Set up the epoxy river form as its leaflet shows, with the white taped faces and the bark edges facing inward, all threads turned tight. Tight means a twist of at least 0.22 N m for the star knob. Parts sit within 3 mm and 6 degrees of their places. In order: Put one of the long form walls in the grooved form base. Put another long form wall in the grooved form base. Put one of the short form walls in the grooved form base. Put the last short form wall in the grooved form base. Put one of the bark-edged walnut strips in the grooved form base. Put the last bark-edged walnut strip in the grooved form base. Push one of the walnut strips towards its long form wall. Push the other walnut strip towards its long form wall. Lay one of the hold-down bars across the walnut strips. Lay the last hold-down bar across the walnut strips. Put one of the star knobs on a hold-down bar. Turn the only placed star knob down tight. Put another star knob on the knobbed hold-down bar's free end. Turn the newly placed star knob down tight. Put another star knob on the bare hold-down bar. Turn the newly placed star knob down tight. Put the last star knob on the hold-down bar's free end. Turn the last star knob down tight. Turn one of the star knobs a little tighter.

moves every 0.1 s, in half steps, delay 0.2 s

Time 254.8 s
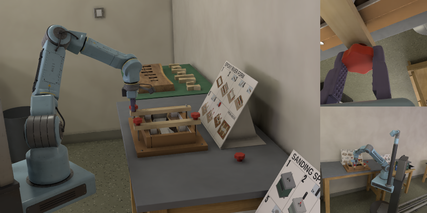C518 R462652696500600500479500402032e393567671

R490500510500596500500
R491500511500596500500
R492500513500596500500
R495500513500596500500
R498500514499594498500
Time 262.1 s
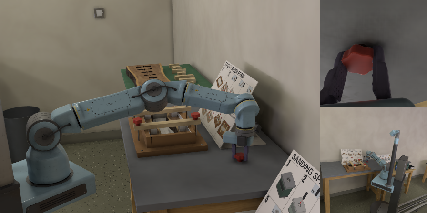C518 R570676608500600500589500454032e490612617

R493436500
R491414501
R490400500
R488400501500498500500
R483406517501486502500
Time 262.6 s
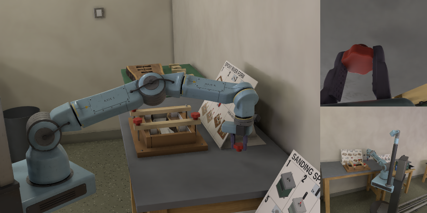C518 R568661608500600500589500454032e487602616

R474420540501470502500
R466450566500452500500
R459478585500438500500
R459496595500430500500
R459500595500428500500
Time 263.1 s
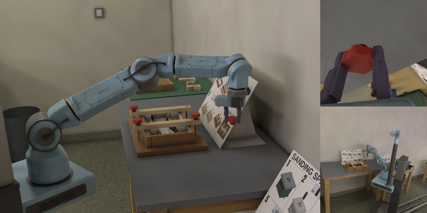C518 R561641619500600500598500481032e479589625

R458500596500428500500
R458500596498430501500
R459500595500430500500
R459500595500430500500
R458500593500430500500
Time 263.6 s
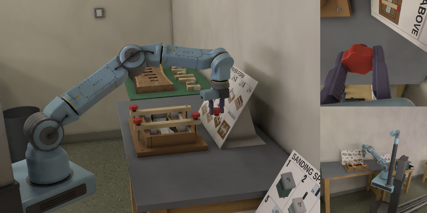C518 R550640645500600500588500547032e467582641

R459500598500428500500
R458498596500428500500
R458500596500428500500
R459500595500428500500
R459500598500428500500
